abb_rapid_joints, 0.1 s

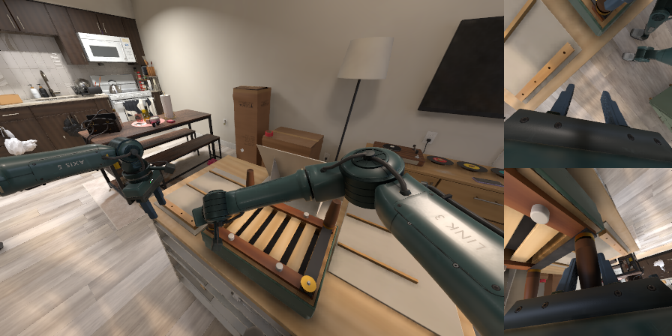R joints 94 -2 -112 85 -127 54 -99, 519 140 153, 58 29 -76, -45 89 0, 35. L joints 100 53 -106 85 -78 79 -59, 515 310 191, 1 -10 -99, -100 -1 -1, 50. Torso joints 412. Base. Camera 119 1 583, 86 1 -52, 1 -100 0
T_ROB_R: MoveAbsJ [93.9,-2.5,-111.9,85.3,-127.3,54.1,-99.0], vmax, fine, tool0;
T_ROB_R: g_MoveTo 35.3;
T_ROB_L: MoveAbsJ [100.0,53.3,-106.5,85.4,-78.5,78.9,-59.4], vmax, fine, tool0;
T_ROB_L: g_MoveTo 49.8;
Set_torso [412.0];
Set_base [0.0,0.0,0.0];

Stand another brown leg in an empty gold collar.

T_ROB_R: MoveAbsJ [93.8,-2.8,-112.1,85.0,-127.2,54.3,-99.2], vmax, fine, tool0;
T_ROB_R: g_MoveTo 50.3;
Set_base [0.2,0.2,0.0];
